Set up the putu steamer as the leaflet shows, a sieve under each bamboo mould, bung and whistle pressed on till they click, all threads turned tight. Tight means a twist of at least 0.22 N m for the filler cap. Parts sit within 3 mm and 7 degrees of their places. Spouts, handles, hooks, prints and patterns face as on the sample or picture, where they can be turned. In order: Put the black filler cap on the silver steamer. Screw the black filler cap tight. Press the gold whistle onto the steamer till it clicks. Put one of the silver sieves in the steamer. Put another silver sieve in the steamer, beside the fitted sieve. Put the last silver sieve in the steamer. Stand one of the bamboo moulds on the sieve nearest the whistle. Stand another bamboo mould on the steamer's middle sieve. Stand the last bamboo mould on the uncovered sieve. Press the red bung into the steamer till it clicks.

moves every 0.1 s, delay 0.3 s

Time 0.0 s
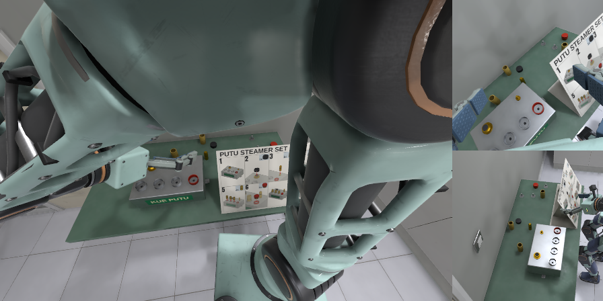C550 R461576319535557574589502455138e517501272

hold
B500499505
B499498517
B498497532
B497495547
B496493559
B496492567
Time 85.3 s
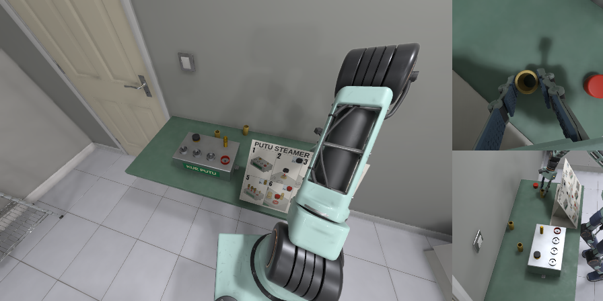C550 R596656371476591533580500560035e562529318

R457470509
R458472509500501501500
R458471509
R458471508
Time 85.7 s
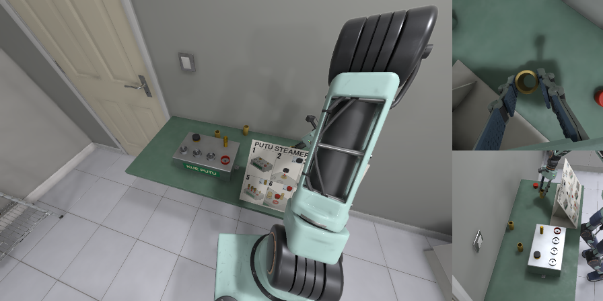C550 R580642374476591533580500560035e551518311

R458471509
R458471509
R457471509500500500500
R457472508
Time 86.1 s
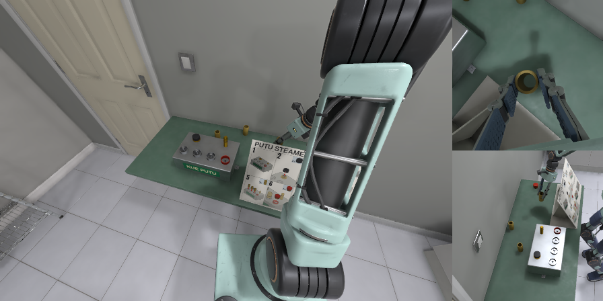C550 R561629378476591533581500559035e539510301

R456474507
R453482501
R450492494500501501500
R450500489
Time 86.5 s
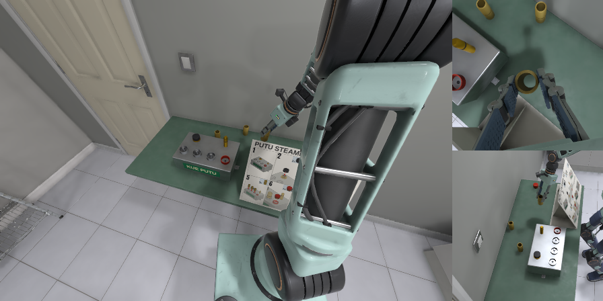C550 R543617381477592533581499559035e532505292

R450504486
R450507486
R450507485
R451506485
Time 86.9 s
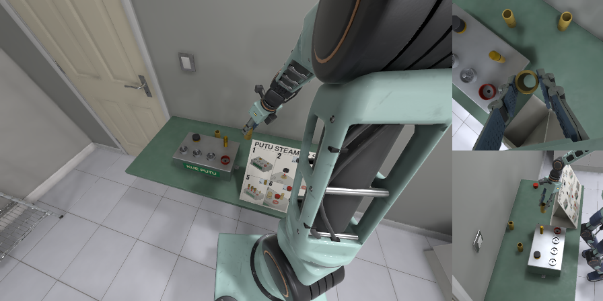C550 R521614378477591533581500558035e527502283

R450506485
R451507486
R452510486
R462519488
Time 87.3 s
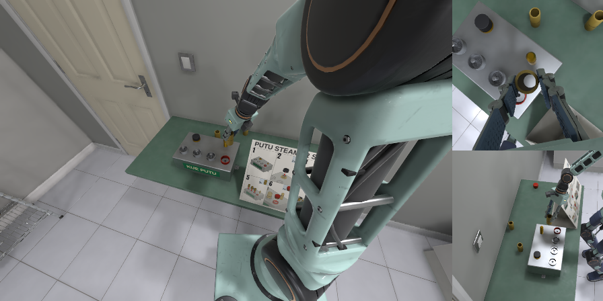C550 R500617372477591533581500558035e524501278

R474526492
R487525496
R496518498
R500509499
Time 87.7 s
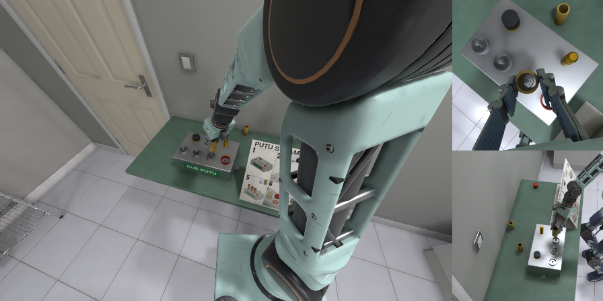C550 R481623366477592533581500558035e518502279

R501503500
R501500500499501500500
hold
hold
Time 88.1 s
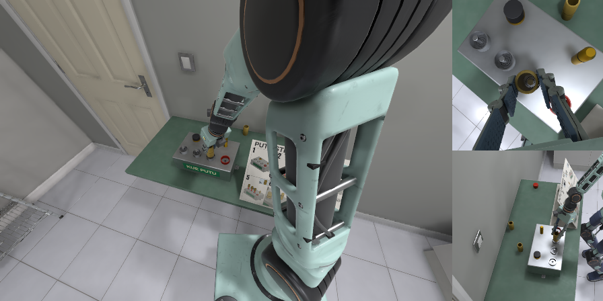C550 R479630365476591533581500558035e514504283

hold
R500502500
R500504499501500500500
R500505499
R500504500
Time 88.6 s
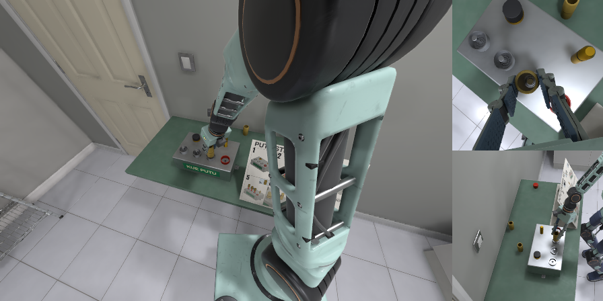C550 R479630365476592532582501558035e514504283

R500505500
R500505500
R500505499
R500505500
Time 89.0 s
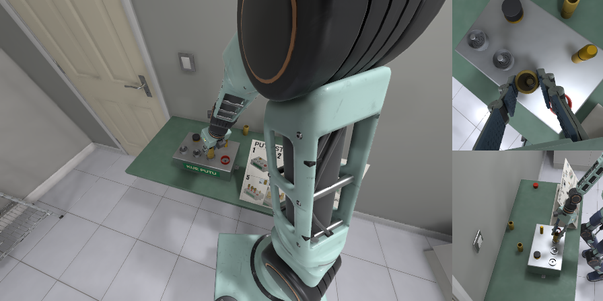C550 R479632365476591533582500558035e514504284

R500505500
R500504500
hold
hold
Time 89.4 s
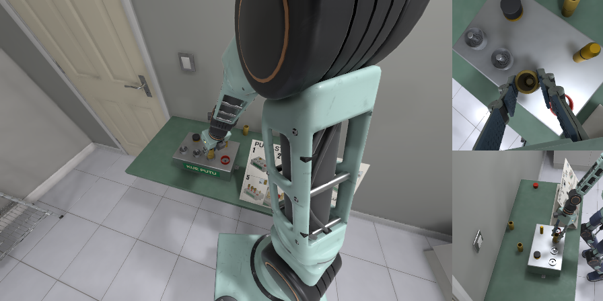C550 R479634365476591533582500558035e514505286

R500500500
hold
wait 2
R500500501500500500513
hold
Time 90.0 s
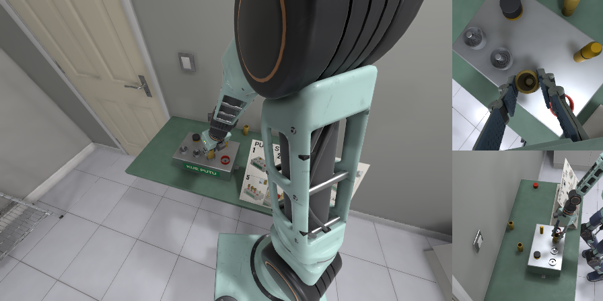C550 R479635365476591533582500558035e514505286

hold
hold
R500499500
R500489499500501500500
R500474499
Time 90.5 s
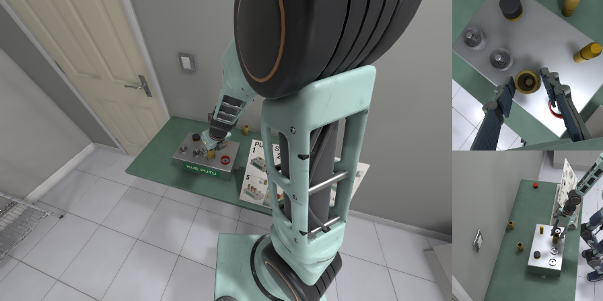C550 R479635365476591533582500558048e514505287

R500461501501503500500
R503455506500504500504
R509470520500506500500
R518492535500509500505
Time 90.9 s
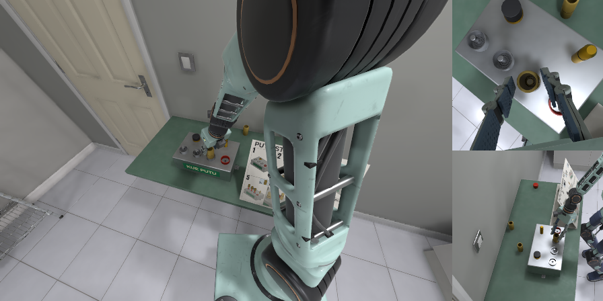C550 R479629365477591533582500557048e514504282

R522511544500510500500
R523517545501509500500
R523520544501509500500
R522520544501509500504
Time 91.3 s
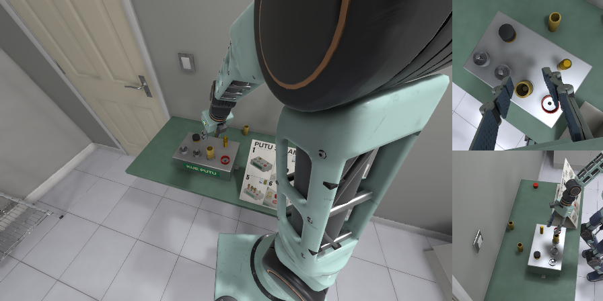C550 R483617373480591536587500549053e515503279

R524520543501509500500
R526520541501509501500
R529519539502509501500
R533519537502509500500
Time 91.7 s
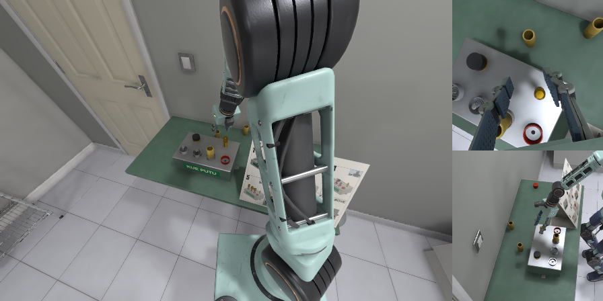C550 R493625393485591538593500536057e509510295

R535518536501509500500
R535517535501509500503
R535518535501509500500
R535518535501509500500
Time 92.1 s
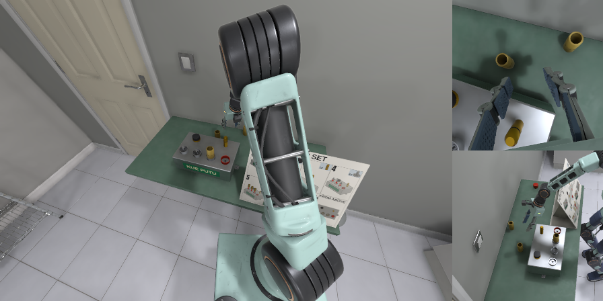C550 R505633410489591541597501524057e509519310

R533518533502509500500
R529517529502508500500
R521515521501505500500
R512513512501503500500
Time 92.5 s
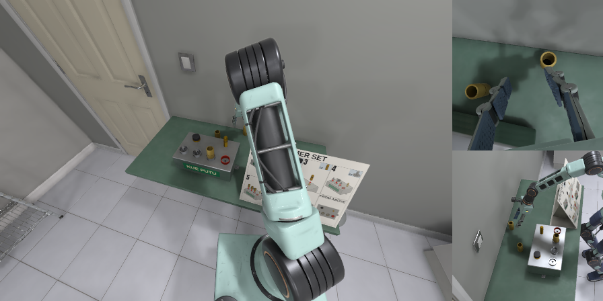C550 R521641425495591542599501510060e511531323

R505508505
hold
hold
hold
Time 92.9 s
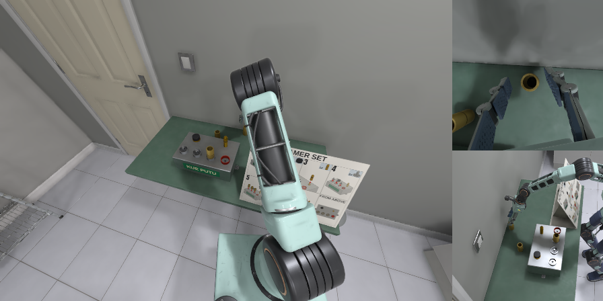C550 R530648435498590543600501502060e514540331

hold
R498509498500500499497
R497519497500500499492
R497523498
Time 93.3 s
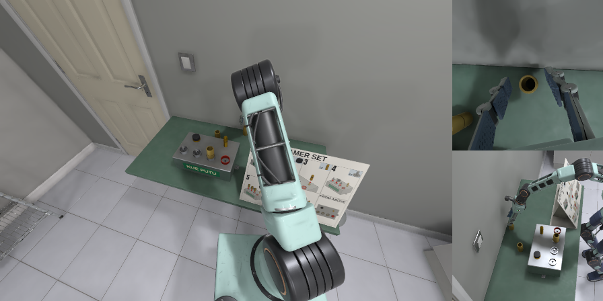C550 R531649435498590544600501501060e515541331

R499520499500500500496
R500516499
R500512500
hold
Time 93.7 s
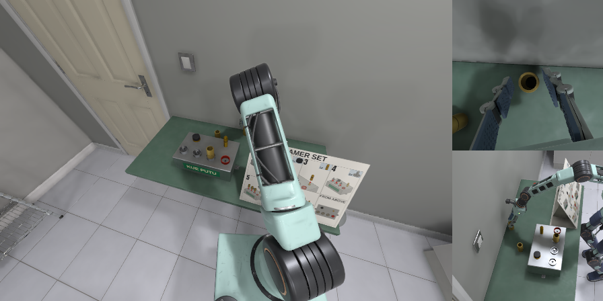C550 R530655434499590544600500501052e514543333

R500502500
hold
R500500500500500500480
R500500500
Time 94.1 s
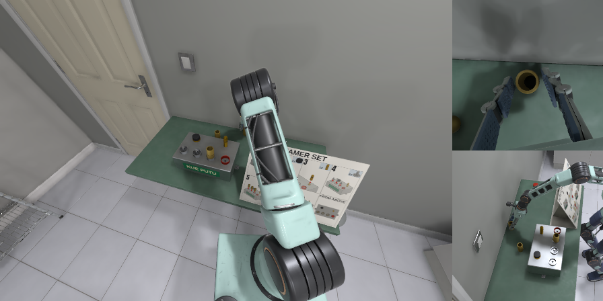C550 R530660434499590544600500501050e514546334

hold
hold
hold
hold
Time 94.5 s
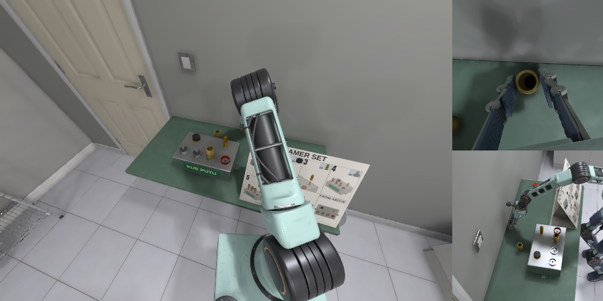C550 R530660434499590544600500501035e514546334

R500500500500500500492
hold
hold
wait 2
R493486493500499500500
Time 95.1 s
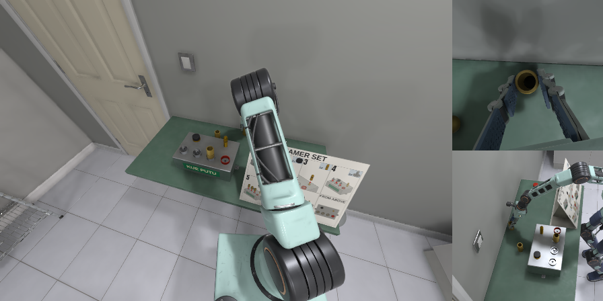C550 R530660434499590544600500501035e514546334

R485472486500497500500
R476467478500495500500
R470472472499493500500
R466475469499492500500
R464476467499492500500
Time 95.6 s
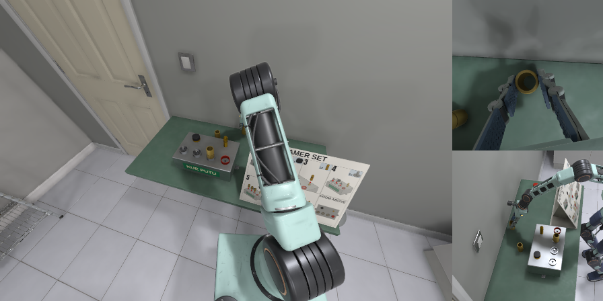C550 R526654431498590544600500503034e513540331

R463477467500492500500
R464478467500492500500
R464478467499492500500
R464477468499493500500
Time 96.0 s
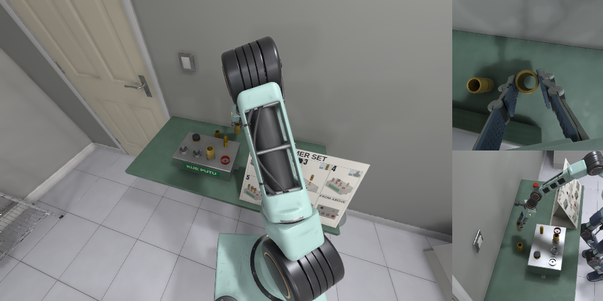C550 R512643418494590544599500514034e509527318

R464477468499493500500
R464477467499492500500e500482469
R464477467499492501500
R464477468499492501500
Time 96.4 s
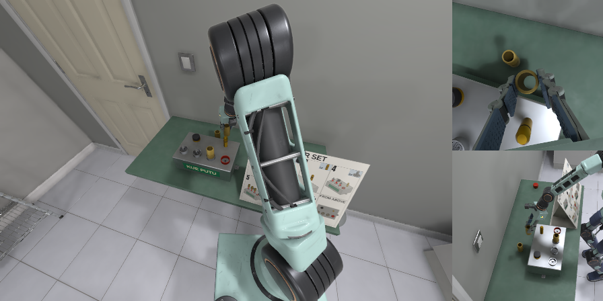C550 R497633404489590543597500526034e505517304

R464478468500492500500
R464480467500492500500
R463488466499491500500
R465500468499491500500
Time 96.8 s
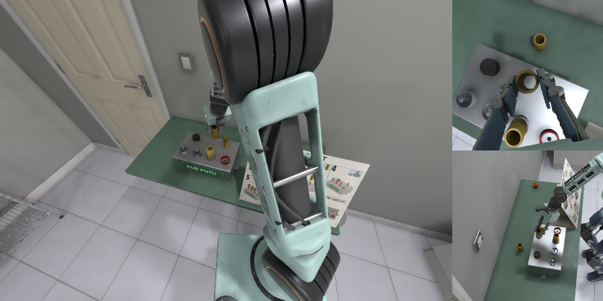C550 R481623389483590541593501537034e505509290

R472518476500493500500
R483532485500495500500
R493532493
R499521498499498501500
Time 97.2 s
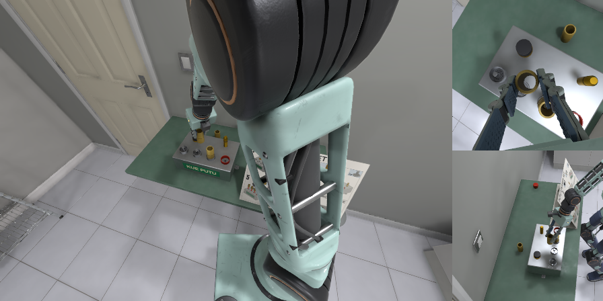C550 R465618375479590538587500549034e506505280

R501510499
hold
hold
hold
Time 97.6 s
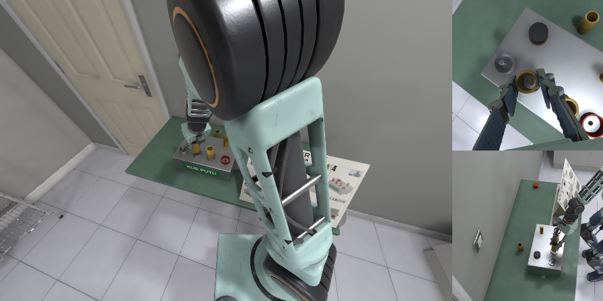C550 R461630371477590537585500553034e502508284

R499500500
R499502500
R499505499
R500506499
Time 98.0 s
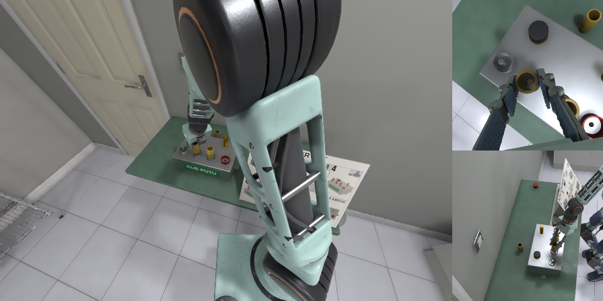C550 R461630371476590536585501553034e503508285

R500506500
R500505501
R499506500
R499506500
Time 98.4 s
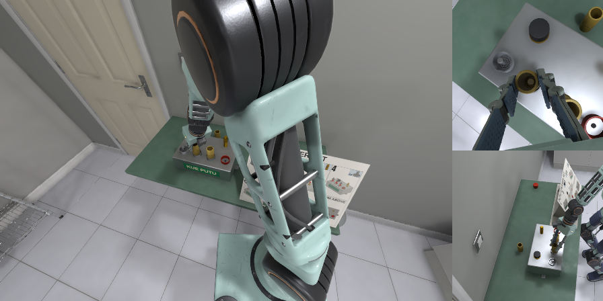C550 R461632370476590536584501553034e502509286

R499505500
R499503500
R499503500500500500500
hold
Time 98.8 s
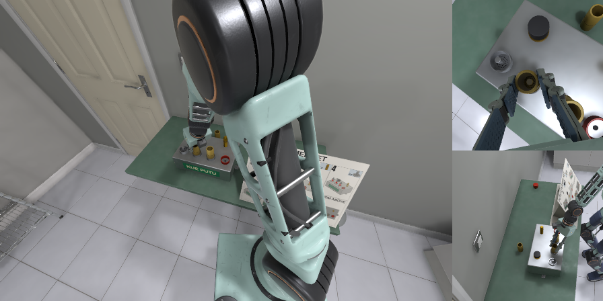C550 R461635370476590536585501553034e502510288

hold
R500500500
hold
hold
hold
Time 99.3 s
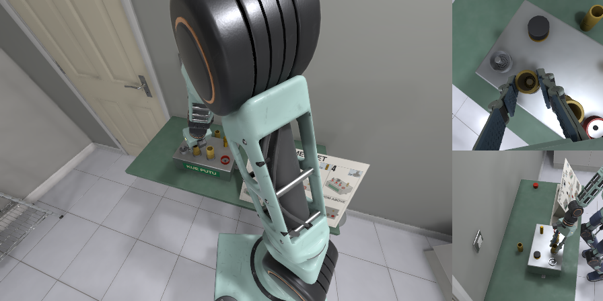C550 R461635371477590537585500553034e501510288

R499501500500500500514
hold
R500500501
hold
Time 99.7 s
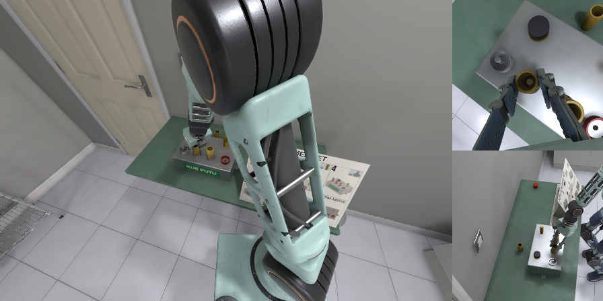C550 R461635370476590537585500553034e502509288

R500494500
R499480500500501500500
R500465501501502500500
R502455506501503500500
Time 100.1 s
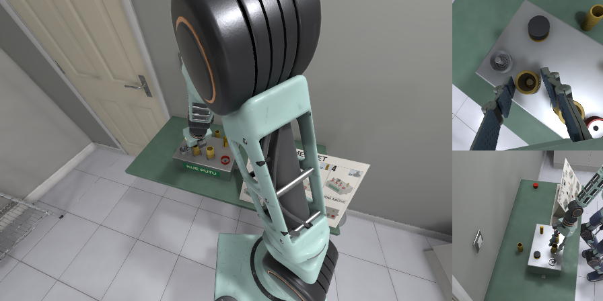C550 R461635371476590537584500553049e501510288

R507464515500504500504
R514491531499505500500
R520516543499506500506
R521527546500507500500
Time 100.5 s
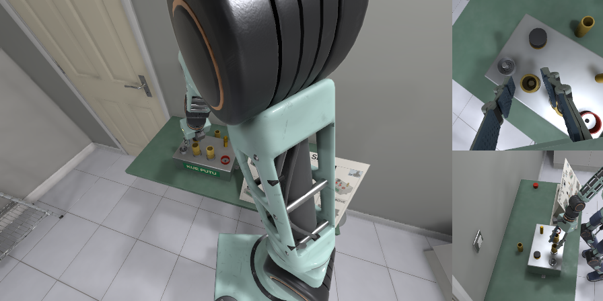C550 R461621372477590538586500551049e504506280

R521528544501507500500
R520529543501506500500
R521530544501506500504
R521529544501506500500
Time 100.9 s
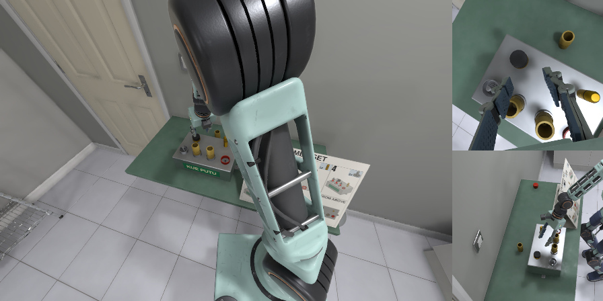C550 R468624387481590539590501543055e500511290

R519528542501506500500
R518528540501505500500
R516526533501504500500
R511521522501503501500
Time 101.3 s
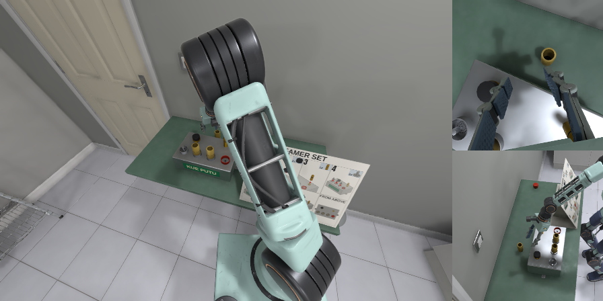C550 R477636407485590540594500535059e497522307

R504514511501502501500
R501507504
hold
hold
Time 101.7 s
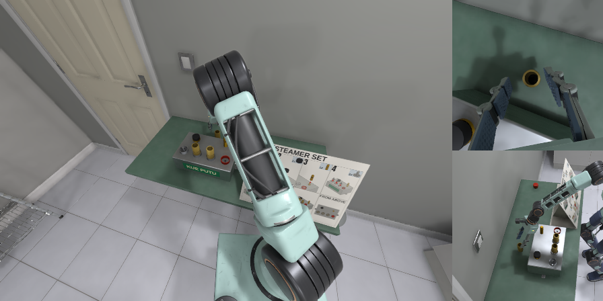C550 R484647420487590541596501529059e497534319

hold
R500509500
R500519500500500499493
R500523500
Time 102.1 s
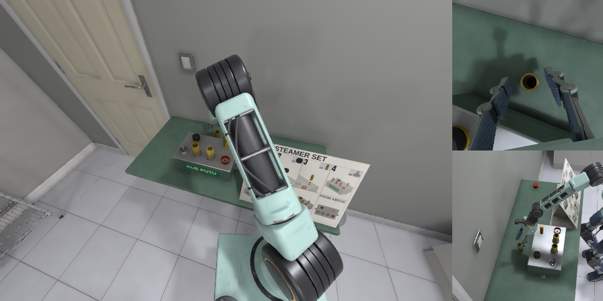C550 R484649422487590542596501528059e498535321

R499520500500500500491
R501516499
R501511500
R500506500
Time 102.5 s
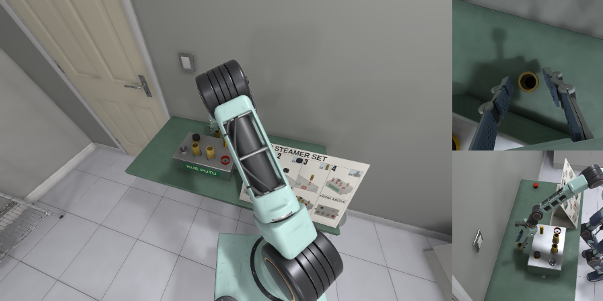C550 R484655422488590542596500528052e497538323

hold
hold
R500499500500500500480
hold
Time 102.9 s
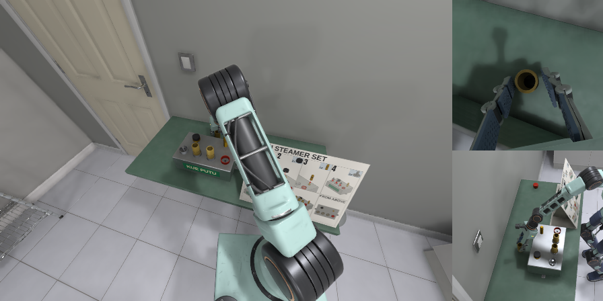C550 R484660422487590542596500528049e498541325

hold
hold
hold
hold
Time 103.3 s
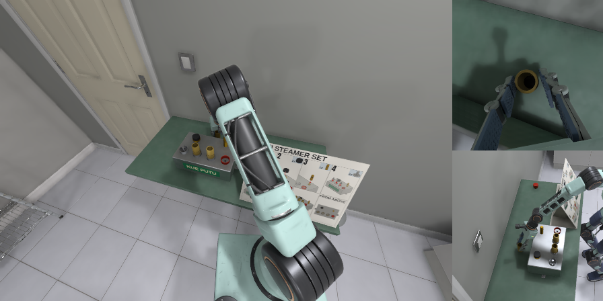C550 R484660422487590542596500528037e498541325

R500500500500500500492
hold
hold
hold
hold
